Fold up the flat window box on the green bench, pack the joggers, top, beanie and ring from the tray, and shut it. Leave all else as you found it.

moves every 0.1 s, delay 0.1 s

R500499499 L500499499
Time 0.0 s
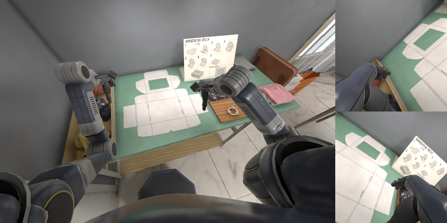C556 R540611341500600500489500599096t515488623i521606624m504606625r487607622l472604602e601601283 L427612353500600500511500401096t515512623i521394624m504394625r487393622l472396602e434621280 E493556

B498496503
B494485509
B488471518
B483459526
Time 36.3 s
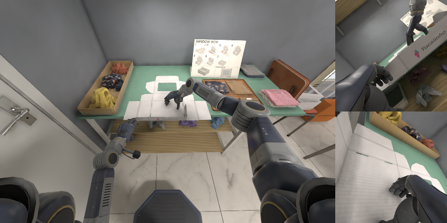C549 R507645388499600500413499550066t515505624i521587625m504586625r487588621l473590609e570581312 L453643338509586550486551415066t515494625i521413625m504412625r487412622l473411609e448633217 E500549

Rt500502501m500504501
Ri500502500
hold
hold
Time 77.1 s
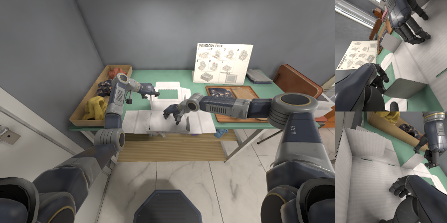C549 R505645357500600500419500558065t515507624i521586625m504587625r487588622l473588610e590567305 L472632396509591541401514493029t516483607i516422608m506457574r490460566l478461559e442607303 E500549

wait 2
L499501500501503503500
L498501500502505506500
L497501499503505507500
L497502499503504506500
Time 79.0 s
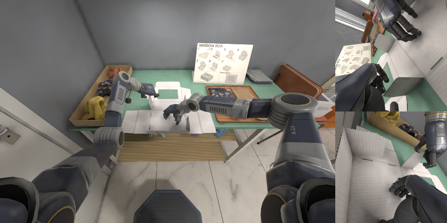C549 R505645357500600500419500558065t515507624i521586625m504587625r487588622l473588610e590567305 L471633396504590544400504501027t516482607i516424608m506457574r490460566l478461559e442605304 E500549

L499500500501500499500i501505500
Lt500497500i500505500
Li500505500
Li500505500
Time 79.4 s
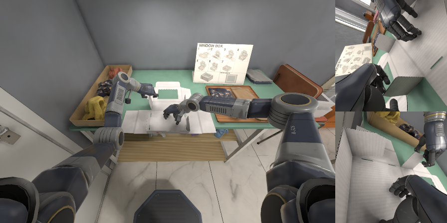C549 R505645357500600500419500558065t515507624i521586625m504587625r487588622l473588610e590567305 L470633396505590544400505501018t516477607i517431608m506457574r490460566l478461559e442605304 E500549

Lt501497500i501505500
Lt501497500i501505500
Lt501496500i501505500
Lt500496500i500505500
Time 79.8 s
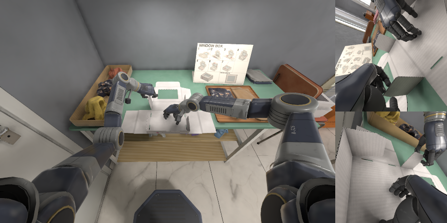C549 R505645357500600500419500558065t515507624i521586625m504587625r487588622l473588610e590567305 L470633396505590544400505501012t517474607i518437608m506457574r490460566l478461559e442605304 E500549

Lt500496500i500505500
Lt500497500i500505500
Lt500496500i501505500
Lt500496500i501505500
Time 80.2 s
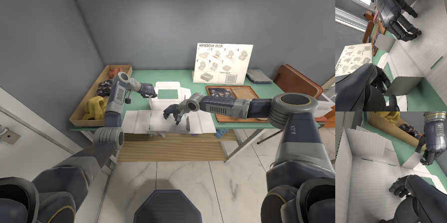C549 R505645357500600500419500558065t515507624i521586625m504587625r487588622l473588610e590567305 L470633396505590544400505501004t517469607i518443608m506457574r490460566l478461559e442605304 E500549

Lt500496500i501505500
Lt500496499i500505499
Lt500496499
Lt500496500i500502500
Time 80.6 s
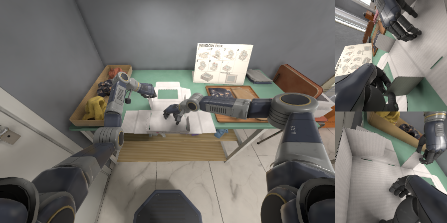C549 R505645357500600500419500558065t515507624i521586625m504587625r487588622l473588610e590567305 L470633396505590544400505501000t517464606i519448608m506457574r490460566l478461559e442605304 E500549

Lt500499500i500501500
L500499498499500500500t501496497i501505497m500500499r500500499l500500499
L500495490497501500500t501491494i502510493m500500497r500500497l501500497
L501490482495501502500t502486491i503514490m500500497
L503491478494499505500m500500497r500500497l501499497
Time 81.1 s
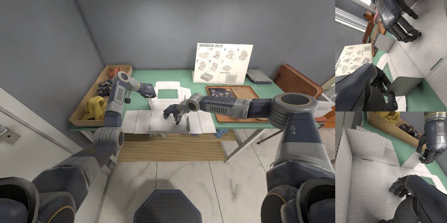C549 R505645357500600500419500558065t515507624i521586625m504587625r487588622l473588610e590567305 L471632394505591542400505502000t518462606i520449607m506457572r490460564l479461557e441606303 E500549

L505494479494497507500t502485492i503514490m500500497r500500497
L507496480494495508500t502485491i503514490m500500497r500500497l500500498
L507499481494494508500m500500497r500500497l500500498
L506502482494492507500m500500497l500500498
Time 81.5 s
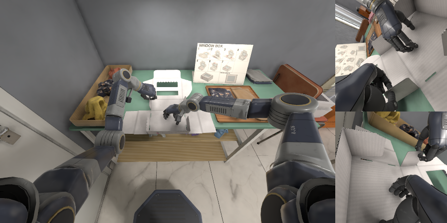C549 R505645356499600500418500558065t514507624i521586625m504587625r487588622l473588610e590567305 L472629385494594534400495496000t518462606i519449608m506457568r490460560l479460555e443609301 E500549

L505504483494491505500m500500497r500499497l500499498
L505505484494491504500
L505507485494490503500m500499497l500499498
L504508486495489501500r499499499
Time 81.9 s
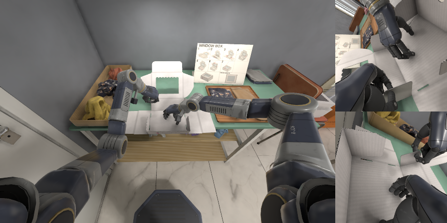C549 R505645357500600500418500558065t514507624i521586625m504587625r487588622l473588610e590568305 L475629378483595526402487484000t518462606i519449608m506456565r490459557l479459552e445613299 E500549

L504509486495489499500
L503510488496490498500
L503511489496490497500r500499499l500499500
L503512490496490495500
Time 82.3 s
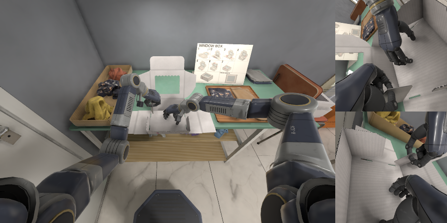C549 R505645357500600500418500558065t514507624i521586625m504587625r487588622l473588610e590568306 L477631372482597518405487470000t518462606i519449608m506455563r490458556l478459551e446617295 E500549

L503512491497490494500
L502513491498491493500
R502505500 L501514492499493492500
R502495500500502499500 L500514494499495493500
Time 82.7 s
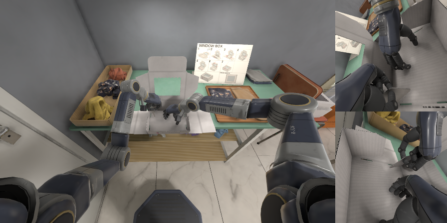C549 R505645357500600500418500558065t514507624i521586625m504587625r487588622l473588610e590568306 L478635368489599512409495458000t518462606i519449608m506455563r490457556l478458551e447622289 E500549

R502483499500504500500 L499513496499496495500
R502469497502508502500t500499500 L499508497500498497500
R504463493504511504500i500501500e513470491 L499506497
R506465489506513505500e515473488
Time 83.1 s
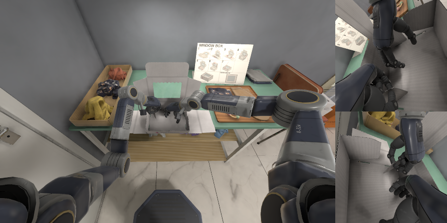C549 R506636356498600502424497565065t515507624i521587625m504587625r487588622l473588610e594559303 L479638366495599512411501454000t518463606i519450607m506455563r490457556l478458551e447624285 E500549

R508471487507514506500e518486485
R508474486508515507500e522503483
R508476486508515507500
R508480483508515506500
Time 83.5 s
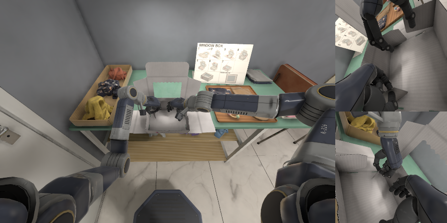C549 R509624351490598514440483578066t515507624i521588625m504587625r487588622l473588610e603558295 L479638366495599512411501454000t518463606i519450607m506455563r490457556l478458551e447624285 E500549

R508486479509515506500
R508492475510515505500e511536486
R509497472510514504500e506537487
R509500470511514504500e502539488
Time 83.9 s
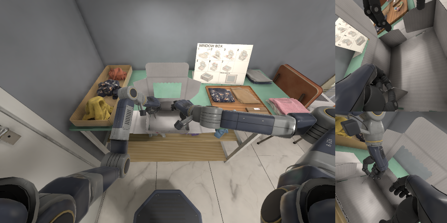C549 R513618342487594531460467586066t515507624i521588625m504587625r487588622l473588610e608573289 L479638366495599512411501454000t518463606i519450607m506455563r490457556l478458551e447624285 E500549

R509502471511514504500
R507509476511513503500
R504517484512511503500
R499526495512508503500e488531495
